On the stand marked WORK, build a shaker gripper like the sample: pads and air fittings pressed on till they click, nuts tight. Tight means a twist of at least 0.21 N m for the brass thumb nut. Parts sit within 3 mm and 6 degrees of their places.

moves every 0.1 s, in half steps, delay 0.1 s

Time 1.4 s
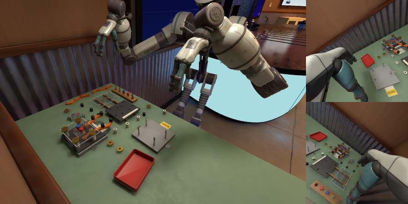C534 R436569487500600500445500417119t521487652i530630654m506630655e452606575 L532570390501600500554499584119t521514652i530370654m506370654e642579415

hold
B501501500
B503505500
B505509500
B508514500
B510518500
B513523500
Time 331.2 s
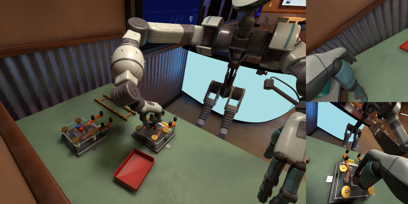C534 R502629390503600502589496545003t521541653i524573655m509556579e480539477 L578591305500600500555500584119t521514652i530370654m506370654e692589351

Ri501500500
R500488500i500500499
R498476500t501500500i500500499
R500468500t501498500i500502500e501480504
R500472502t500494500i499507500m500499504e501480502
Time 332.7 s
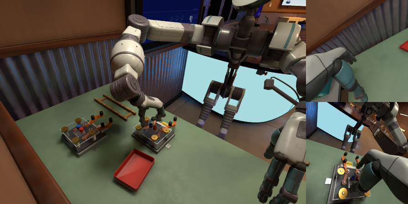C534 R502622390503600502589497545078t521502655i528617657m506583645e480536477 L578591305500600500555500584119t521514652i530370654m506370654e692588351

Ri506513497m503540509
Ri503504499m502522499
Rm500508499
Rt500501500i500496501m500497500
R500498500t500505501i500493501m500490500
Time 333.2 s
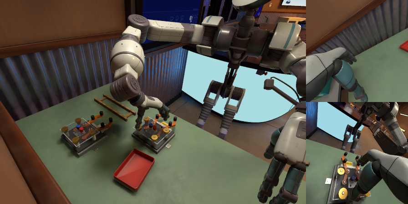C534 R502622390503600502589497545119t522486652i534630654m509629654e480536477 L578591305500600500555500584119t521514652i530370654m506370654e692588351

Rt500508501i500490500m500488500
R500496498t499510501i500490500m500489500
R500496498t499510500i500490500m500489500
R501494494500502500500t500510500i500490500m500489500
R502494492t500510500i500490500m500489500
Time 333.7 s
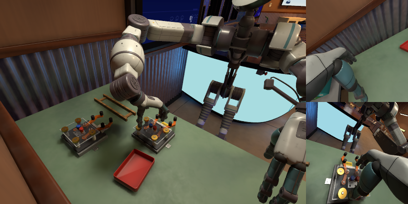C534 R502621390503600501590496544088t521501653i533612655m509608654e480536477 L578591305500600500555500584119t521514652i530370654m506370654e692588351

R501496488500502500500t500511500i500490500m500489500
R502498484500502500500t500511500i500490500m500489500
R504500482500504498500t500511500i500489500m500489500
R505500481500504498500t500511500i500489500m500495500
R503500478500504500500t500510500i500490500m500495500
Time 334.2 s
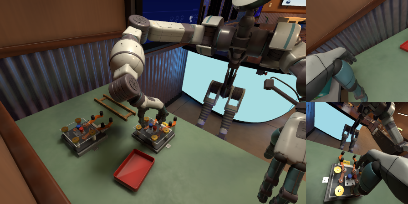C534 R503620385504600502591495542055t521518653i533595655m509592654e482537474 L578591305500600500555500584119t521514652i530370654m506370654e692589351

R506498477500504500500t500510500i500495500m500496500
R506498475500506500500t500501500m500498500
R505500472t501511498i500493499m500492498e512498476
R505502472500504500500t500501500i500499500m500499500
R505500470500504500500t500503500i500498500m500499500
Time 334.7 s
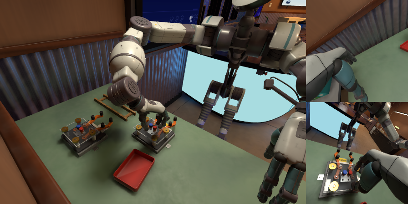C534 R504620378504600502592495538035t522530652i533586654m509585653e484537468 L578591305500600500555500584119t521514652i530370654m506370654e692588351

R505502472500504500500t499498501i500502500m500503501
R504504476500504498500i500501500
R505508481500504498500t500499500
R504510484500504500500
R500512490
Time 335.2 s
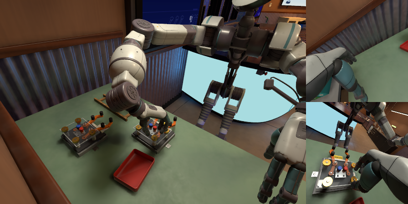C534 R506622372506600503594494534040t521528653i534588654m509588654e487540462 L578591305500600500555500584119t521514652i530370654m506370654e692588351

R501514494500502500500
R501514496500502500500e503500497
R501512496
R500508498
R500506500500502500500
